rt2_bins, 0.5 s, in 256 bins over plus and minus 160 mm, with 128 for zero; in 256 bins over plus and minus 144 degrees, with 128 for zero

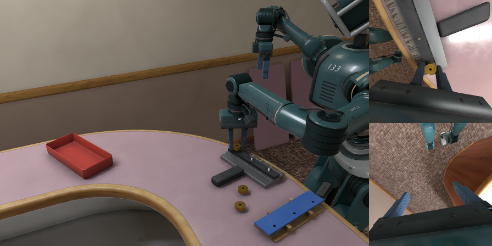R 304 -178 177, 0 0 -100, 0 100 0, 110. L 439 186 50, 1 -1 -100, 100 6 1, 28. Base. Camera 541 1084 590, 6 -89 -45, -100 -5 -5

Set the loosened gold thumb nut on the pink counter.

0 128 128 128 128 128 128 0 128 128 128 128 128 129 163 128 128 128
